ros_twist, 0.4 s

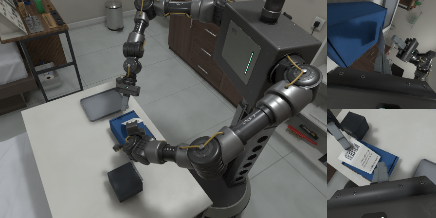R 585 -148 157, 37 53 -77, 82 -57 0, 0. L 558 -27 163, -17 -90 -40, 12 -42 90, 0. Base. Camera 680 673 1014, -24 -65 -72, -95 30 5

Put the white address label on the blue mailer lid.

right_twist: {linear: {x: -0.006, y: 0.018, z: -0.019}, angular: {x: 0.00, y: 0.00, z: 0.01}}
right_gripper: {position: 0.000}
left_twist: {linear: {x: -0.004, y: 0.007, z: -0.067}, angular: {x: 0.00, y: 0.00, z: 0.00}}
left_gripper: {position: 0.000}
cmd_vel: {linear: {x: 0.000, y: 0.000}, angular: {z: 0.000}}
